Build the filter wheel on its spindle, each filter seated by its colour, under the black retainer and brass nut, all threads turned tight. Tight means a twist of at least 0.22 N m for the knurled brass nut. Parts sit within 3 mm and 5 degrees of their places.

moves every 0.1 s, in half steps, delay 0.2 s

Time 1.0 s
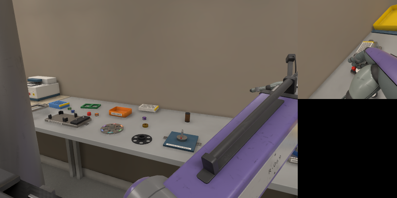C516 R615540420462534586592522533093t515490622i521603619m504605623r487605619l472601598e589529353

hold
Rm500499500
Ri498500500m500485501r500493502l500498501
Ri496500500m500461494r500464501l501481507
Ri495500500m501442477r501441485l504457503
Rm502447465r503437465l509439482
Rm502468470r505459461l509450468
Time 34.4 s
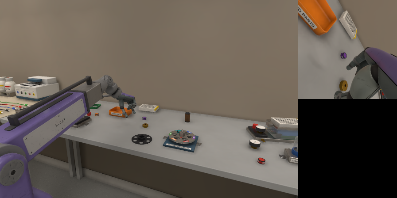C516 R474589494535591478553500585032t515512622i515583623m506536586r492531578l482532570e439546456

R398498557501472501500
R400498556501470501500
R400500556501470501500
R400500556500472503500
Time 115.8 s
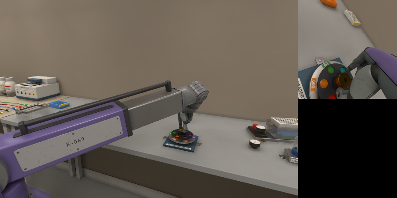C516 R542590446500600500486500599022t515519622i515576623m506536587r491531578l482532570e527543407

R499500499500500500500
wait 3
R500498497500502500500t500502500i500490499
R500498497500504500500t500505500i501487499
R500498497500510500500t500509500i501485498
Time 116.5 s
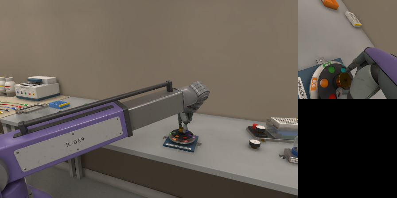C516 R542590446500600500486500599022t515519622i515575623m506536587r491531578l482532570e528544407

R499498499500518500500t500511501i501497500
R499498499500538500500t500501500
R499498499500560500500t501508497i501490498m500499497r500500497l500500499
R497500500500582500500t503514495i502482496m500498496r500499496l501499496
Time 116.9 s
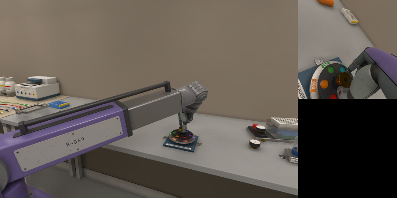C516 R542590446500600500495500600014t514523623i515568623m506536587r491531578l482532570e526544407

R499500499499598499500t503516495i503481496m500498496l502499496
R499498499499606499500t503517495i503481495m500498496r500499496l502500496
R497498497500610497500m500498496r500499496l502500496
R497498497500610497500t504515496m500498496r500499496l501499496
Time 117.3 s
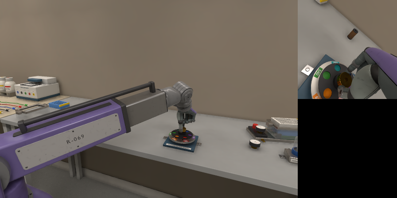C516 R542590446499600499552501585011t514525621i516566623m506534583r491530575l483531566e513544407

R497498497500608497500m500499496r500499496l501499496
R497498500499608499500m501499496r500499496l500499496
R497498500499608499500m501499496r500499496
R497498500499608499500m500499496r500499496l500500498
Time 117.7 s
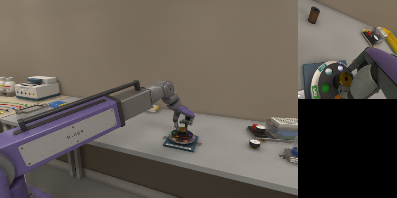C516 R542590446499600501597500526009t514526621i516567623m506532579r491529571l484530561e498544417

R497498500499608499500m500499496r500500496
R497498500499610501500
R497498503499610501500i502481496m500500497r500500496l500501499
R497498503499610501500
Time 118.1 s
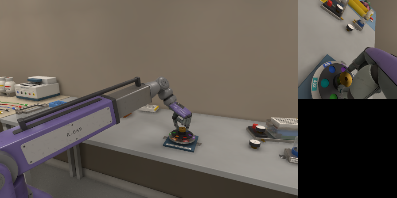C516 R542590445500600501588500453009t515526621i516567623m507531574r492528567l484530558e497544435

R497498503499602501500
R497498503499566501500m500501498r500500497
R497498503499530501500
hold
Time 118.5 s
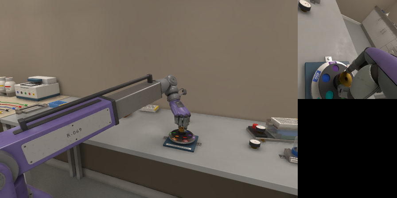C516 R542590445501600501536500407008t515526621i515567623m507531572r492528565l483531556e509544451

hold
R497498503500496503500t502510497i502485497
R497498506501492501500t501504499i501495499r500500499
R497498506500474500500t500499500i500501500r500500501l500500501
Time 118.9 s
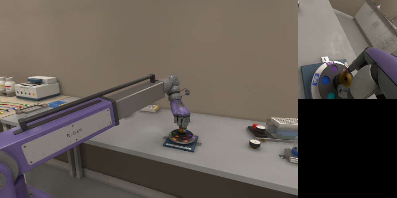C516 R542590445501600500530500404009t515526621i515567623m507532570r492528564l483531556e513544453

R496498504500452500500r500500501l500500501
R499498501501424501500t499498500i500499500r500500499l501500500
R500498500501400501500t499498500r500500499l500500499
R499498499500390500500t500496500i501499500
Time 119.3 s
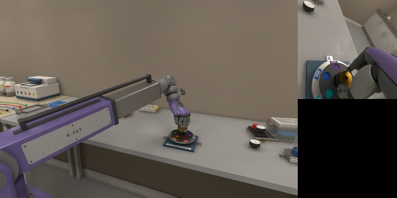C516 R542590446500600500551500414012t516526621i514572623m507532570r492528566l483531557e509544451

R497498500501386499500t500493501i501504500m500500504r500500503l500499504
R497498500501386499500t500495501i501505500m500500507r500500505l500500509
R499498499501386499500i500505499m499502511r499502508l500500507
R499496499501386499500i500501500m500501506r500501506l499501509
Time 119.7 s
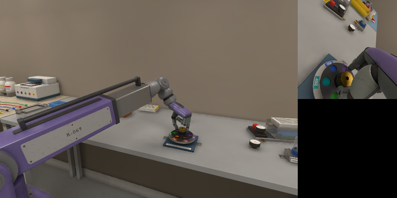C516 R542590446499600500596501473017t515521622i515574623m507532572r492528566l483530557e498544435

R500496497501386499500m500501504
R500496497503386500500m500501503r500501503l500501505
R500498497503388500500r500501503
R501496499503386500500m500501503l500501502
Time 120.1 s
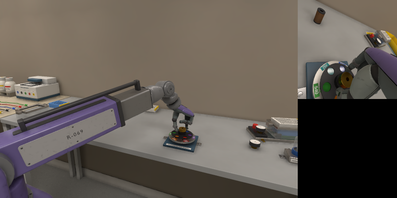C516 R542590446499600499587501549021t515519622i515576623m507533580r492529574l482531567e499544417

R501496499503386500500m500501503r499501502l500501502
R501496499503386500500m500501503l500501502
R501498499503392500500m499501503
R501498499501430501500m499501503
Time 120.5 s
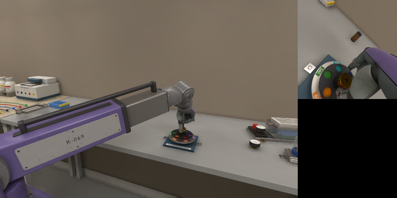C516 R542590446500600499526501596022t515519622i515576623m507535584r491531577l482532569e514544407

R501498499501470501500m500501502
Rm500501501
hold
R499498499
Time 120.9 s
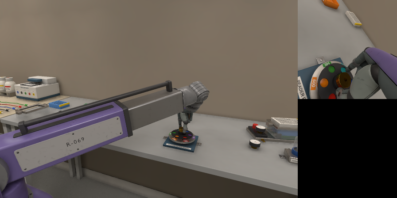C516 R542590446501600500485500599022t515519622i515576623m506536587r491531578l482532570e527544407

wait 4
R499498499500502500500t500503500i500489500
R499498499500506500500t500507500i500486499
R499498499500510500500t500510500i501485499
R499498499500518500500t500512500i500497500
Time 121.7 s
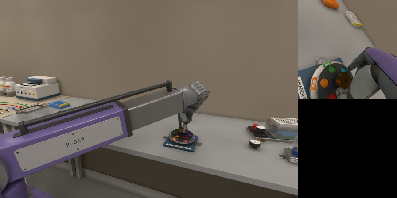C516 R542590446500600500486500599019t515520622i515571623m506536587r491531578l482532570e528544407

R500498497500538500500t501504498i501495499
R500498497500560500500t502511496i501488498m500499496r500499496l501499498
R499500499500582500500t503516494i503479495m500498496l502499496
R499498499500598500500t503517495i503479495m500498496r501499496
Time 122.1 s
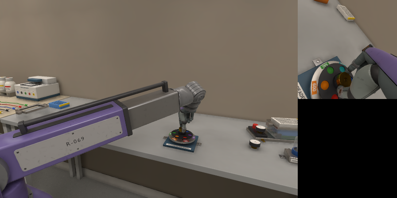C516 R542590446500600500506500600013t514524623i516568623m506536587r491531578l482532570e524544406

R499498499500606497500t502518495i503478495m500498496r501499496l502500496
R497498500500608497500t503518495m501498496r500499496l502500496
R496498498499608499500m501499496r500499496
R496498498499608499500m500499496r500499496l501499496
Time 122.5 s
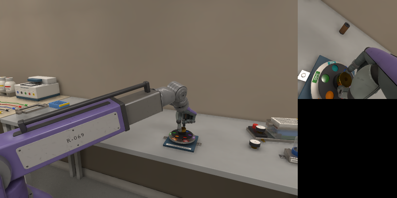C516 R542590446499600500568501573011t514525622i515566623m506534582r492530574l483531565e508544408

R496498498499608499500i503479495m500499496r500499496l500499496
R496498498499608499500m500499496r500499496
R496498498499608499500m500499496r500499496l500500497
R494496500497610500500m500499496r500500496
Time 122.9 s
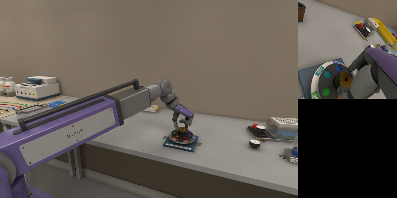C516 R543590446499600501600501508010t514525622i515566623m507533577r492529569l484530560e497544421

R496496501499610501500
R496498501499610501500m500500497r500500497
R494498503499608501500
R494496503499600501500
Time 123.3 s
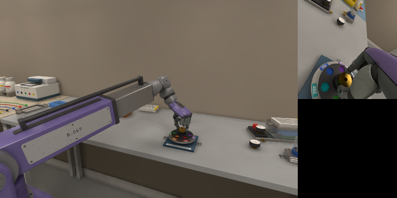C516 R543590445500600501577501436009t515525622i515566623m507532573r492528566l483530557e500544439

R496496504499566501500m500501498r500501498
R496496504499528501500
hold
hold
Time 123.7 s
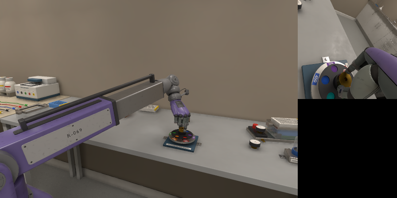C516 R542590445501600500531500405010t515525622i515566623m507532571r492528565l483531557e512543452

R495496507500498503500t502513496i503484496
R494496508500492503500t501505499i501495499r500500499
R495496507501474501500t500499500i500499500r500499500
R496496504500452500500i499498500r500499500
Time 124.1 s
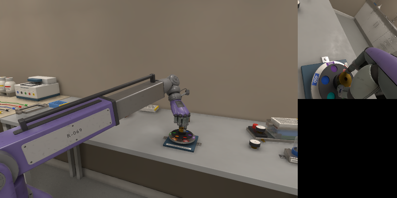C516 R542590445500600500531500405010t516526622i515568623m507533570r492529565l483531557e512544453

R497498503500422500500t499496501i500497500r499500500
R499498501500400500500i500497500r500501500
R497498500500388500500t500496500i501498500
R497498500500386500500t500494500i501504500m500500504r500500503l500500502
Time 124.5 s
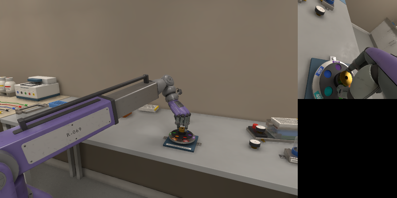C516 R542590446500600500565500424014t515524622i514572623m507533570r492528565l483530557e505544448

R497500500500386500500i501505500m500501506r499501507l500500505
R499498499501386499500t500498500m500502511r499501505l499501510
R499498499503386500500i500501500m500501506r499501504
R500498497503386500500m500500507r500501503l500501505
